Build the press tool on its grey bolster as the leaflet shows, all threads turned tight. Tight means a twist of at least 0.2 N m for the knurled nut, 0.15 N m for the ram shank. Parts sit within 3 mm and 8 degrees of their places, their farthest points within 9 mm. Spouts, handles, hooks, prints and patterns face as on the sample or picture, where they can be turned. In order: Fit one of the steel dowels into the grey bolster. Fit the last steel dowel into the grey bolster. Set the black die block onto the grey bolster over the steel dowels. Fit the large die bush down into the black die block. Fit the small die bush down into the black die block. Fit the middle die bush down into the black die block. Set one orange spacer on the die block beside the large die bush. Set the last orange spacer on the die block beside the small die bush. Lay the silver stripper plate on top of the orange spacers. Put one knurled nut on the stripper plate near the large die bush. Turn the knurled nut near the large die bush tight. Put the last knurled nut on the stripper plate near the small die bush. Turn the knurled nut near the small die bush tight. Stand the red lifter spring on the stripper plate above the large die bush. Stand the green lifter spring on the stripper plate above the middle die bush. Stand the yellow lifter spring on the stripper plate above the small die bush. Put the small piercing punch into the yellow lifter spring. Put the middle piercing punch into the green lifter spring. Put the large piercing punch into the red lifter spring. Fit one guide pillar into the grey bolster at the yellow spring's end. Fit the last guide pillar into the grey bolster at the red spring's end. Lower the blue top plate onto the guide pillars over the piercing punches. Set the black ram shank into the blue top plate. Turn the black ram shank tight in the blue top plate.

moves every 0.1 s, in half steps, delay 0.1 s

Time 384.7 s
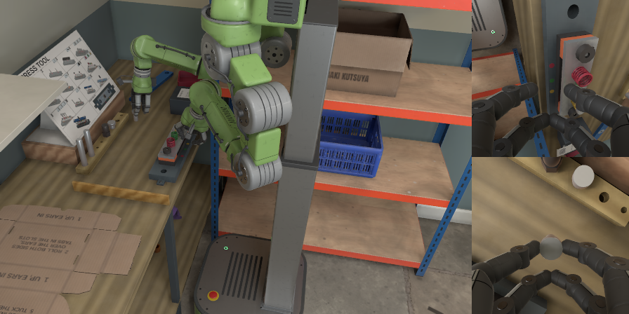C539 R417721590485599495462499592019t518484646i518519647m482506646r482495646e502669583 L466714543476588542408466520026t518521647i518479647m482494646r482505646e517672450

R587462442499496498500e581490487
R587462442499496498500e576504492 Le500498500
R587462442499494498500e574506497
R588464443
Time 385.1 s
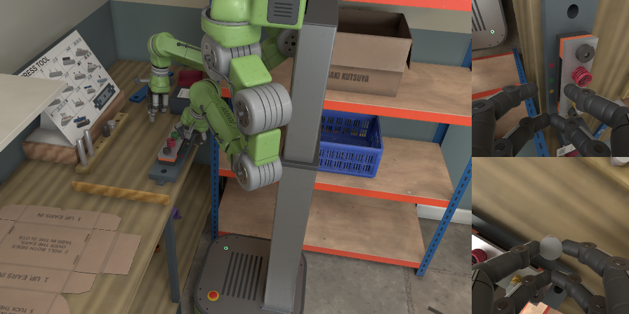C539 R436712578485599495459498591019t518484646i518519647m482506646r482495646e520669581 L466714543476588542408466520026t518521647i518479647m482494646r482505646e517672450

R586468444498496496500
R576488450498496496500
R560512459499496498500
R535530476
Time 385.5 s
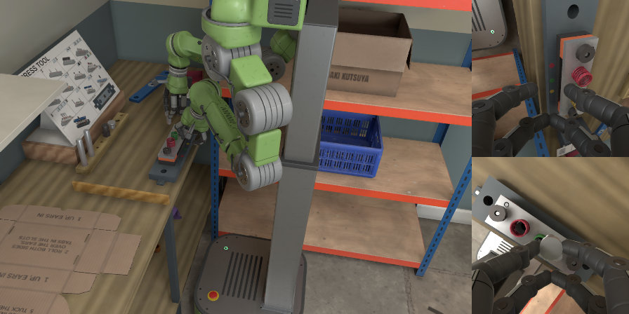C539 R452710567486599494456499590019t518484646i518519647m482506646r482495646e534666584 L466713543476588542408466520026t518521647i518479647m482494646r482505646e517672450

R513536491
R502524499
hold
hold
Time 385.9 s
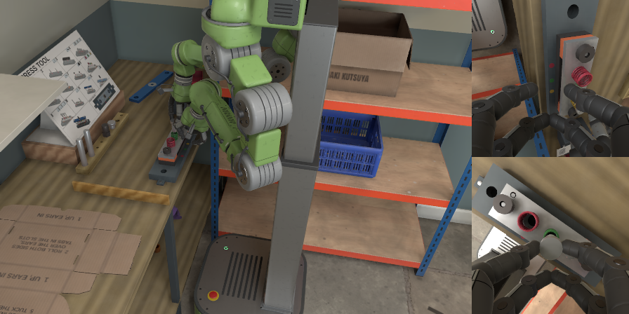C539 R453715566486599494456499590019t518484646i518519647m482506646r482495646e536667585 L466713543476588542408466520026t518521647i518479647m482494646r482505646e517672450

hold
hold
hold
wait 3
R498500501
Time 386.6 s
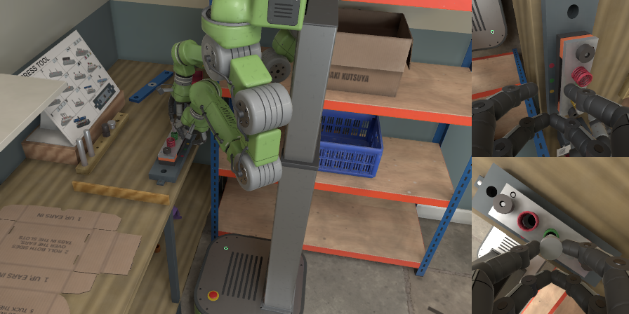C539 R453715566486599494456499590019t518484646i518519647m482506646r482495646e536667585 L466713543476588542408466520026t518521647i518479647m482494646r482505646e517672450

hold
hold
hold
R500508500
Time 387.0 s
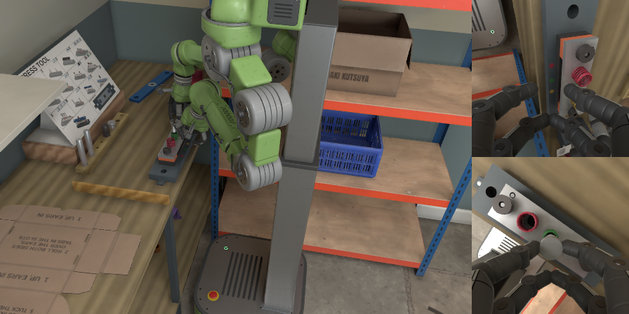C539 R453715567486599494456499590019t518484646i518519647m482506646r482495646e535668585 L466713543476588542408466520026t518521647i518479647m482494646r482505646e517672450

R502516499e498514501 Le500498500
R502522499e498518501
R500522500e498520501 Le500502500
R500524500e500518500 Le500498500
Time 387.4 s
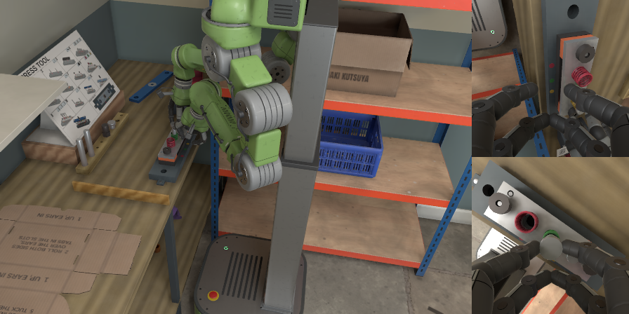C539 R453719566487599494456499590019t518484646i518519647m482506646r482495646e536671585 L466714543476588542408466520026t518521647i518479647m482494646r482505646e517672450

R500524500t500511496i500481492e500516500
R500522500e500516500 Le500502500
R500516500e500516500 Le500498500
R500508500
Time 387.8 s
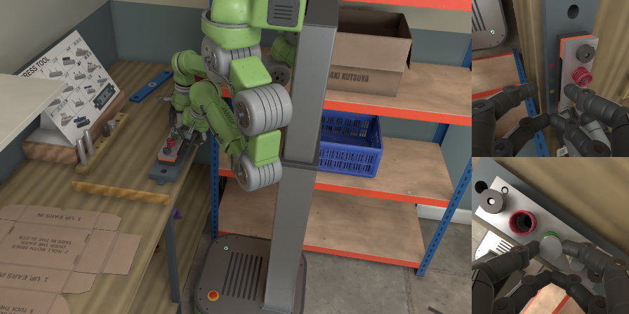C539 R453723566486599494456499590019t518483647i518518646m482506646r482495646e536674585 L466713543476588542408466520026t518521647i518479647m482494646r482505646e517672450

hold
hold
hold
R500502500
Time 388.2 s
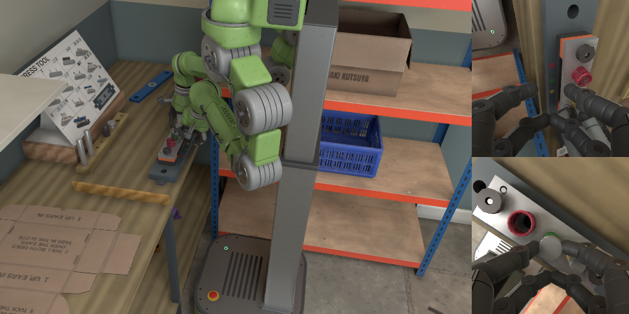C539 R453724566486599494456499590019t518483647i518518646m482506646r482495646e536675585 L466713543476588542408466520026t518521647i518479647m482494646r482505646e517672450

R500506500
R500506500e497512499 Le500498500
R500504500e497512499
Re498506501
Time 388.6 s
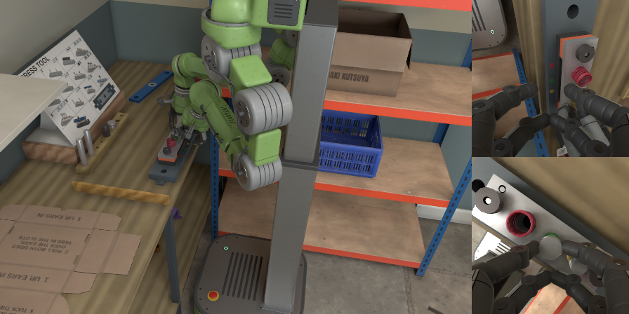C539 R453725566486599494456499590019t518483647i518518646m482506646r482495646e536677585 L466713543476588542408466520026t518521647i518479647m482494646r482505646e517671450

R501500502502500499500
hold
hold
Rt500494500i500503500
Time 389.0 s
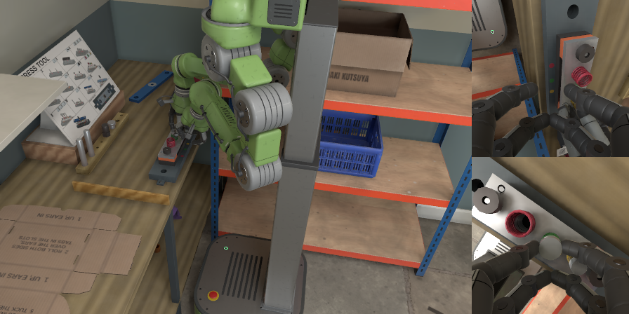C539 R453726566487599495456499590019t518483647i518518646m482506646r482495646e535677585 L466713543476588542408466520026t518521647i518479647m482494646r482505646e517672450

Rt500496499
Rt500496498i500503499
Rt500495499i500503499
Rt500495501i500504500
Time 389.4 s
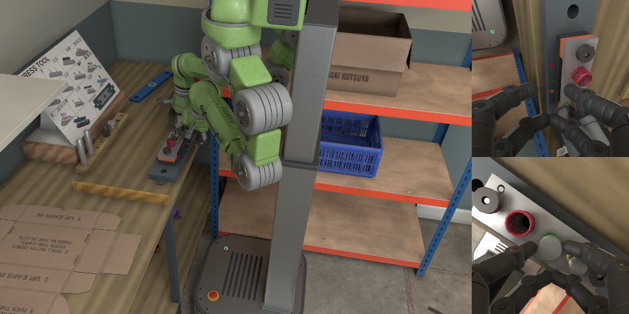C539 R453726567487599495456499590027t518478645i518521645m482506646r482495646e535677585 L466713543476588542408466520026t518521647i518479647m482494646r482505646e517672450

Rt500497502i500504501
Rt500500501
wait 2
R500488500
R500478500e496500500
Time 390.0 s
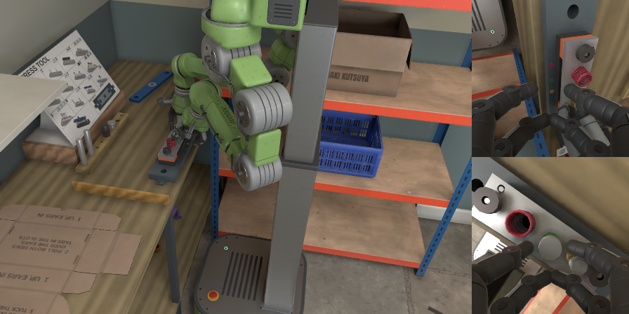C539 R453726567487599495456499590033t518475647i518524646m482506646r482495646e535677585 L466713543476588542408466520026t518521647i518479647m482494646r482505646e517672450

R500472500e495504498
R500474500e495504498
R500482500e496502500 Le500498500
hold
